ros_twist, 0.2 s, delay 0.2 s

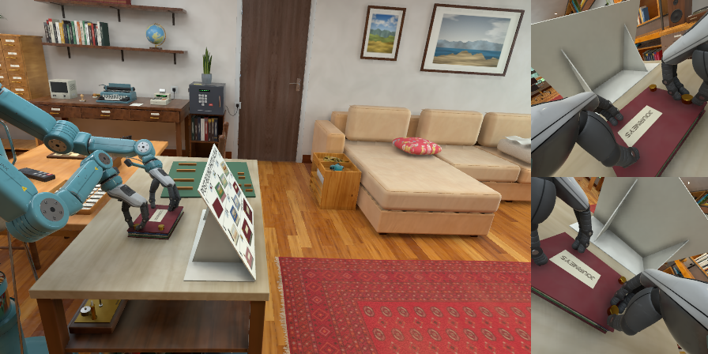R 446 -102 842, 0 0 -100, 75 -66 0, 14, tips 14 31 124, 24 61 126, 5 57 125. L 552 -6 842, -21 -27 -94, -67 74 -6, 56, tips 17 -12 124, 21 -83 125, 5 -83 125. Base. Camera 293 -1109 1388, 49 79 -36, 86 -51 6

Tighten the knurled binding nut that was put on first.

right_twist: {linear: {x: 0.002, y: 0.001, z: 0.002}, angular: {x: 0.00, y: 0.00, z: 0.00}}
right_gripper: {position: 0.028}
right_thumb: {thumb_x: 0.001, thumb_y: -0.008, thumb_z: 0.000}
right_index: {index_x: 0.000, index_y: 0.009, index_z: 0.000}
right_middle: {middle_x: 0.005, middle_y: 0.032, middle_z: 0.000}
left_twist: {linear: {x: 0.000, y: 0.000, z: 0.000}, angular: {x: 0.00, y: 0.00, z: 0.00}}
left_gripper: {position: 0.059}
left_thumb: {thumb_x: 0.000, thumb_y: 0.000, thumb_z: 0.000}
left_index: {index_x: 0.000, index_y: 0.000, index_z: 0.000}
left_middle: {middle_x: 0.000, middle_y: 0.000, middle_z: 0.000}
cmd_vel: {linear: {x: 0.000, y: 0.000}, angular: {z: 0.00}}
